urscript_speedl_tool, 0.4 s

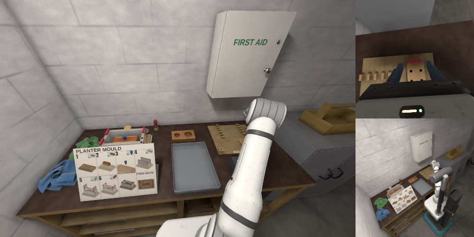R 577 593 621, 55 83 3, 6 0 -100, 64. Base. Head -5 36. Camera 704, 0 59 81, 100 0 0

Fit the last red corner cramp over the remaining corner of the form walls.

speedl(in_tool([-0.022, -0.002, 0.121, 0.00, 0.00, 0.00]), a=5)
rq_move(108)
set_base([0.000, 0.000, 0.000])
set_head([0.00, 0.00])
